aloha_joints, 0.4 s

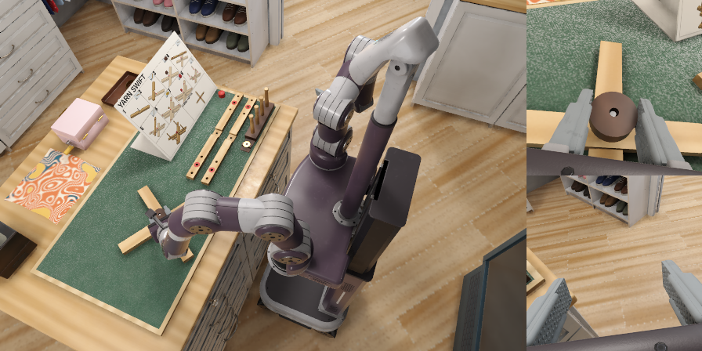R joints 104 -12 56 124 -67 -55 -172, 154 -510 153, 63 -60 -50, -66 -75 7, 94. L joints 20 17 54 89 -69 -48 -158, 528 197 90, 70 -48 -53, -57 -82 -1, 44. Torso joints 756. Base. Camera -36 528 1214, 22 -46 -86, -92 -39 -3
[0.357, 0.288, 0.943, 1.558, -1.199, -0.843, -2.764, 0.47, 1.813, -0.203, 0.986, 2.157, -1.165, -0.959, -3.005, 1.00, 0.756, 0.000, 0.000, 0.000]

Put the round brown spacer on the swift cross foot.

[0.352, 0.301, 0.946, 1.546, -1.192, -0.841, -2.766, 0.37, 1.813, -0.203, 0.986, 2.157, -1.164, -0.959, -3.005, 1.00, 0.756, 0.000, 0.000, 0.000]
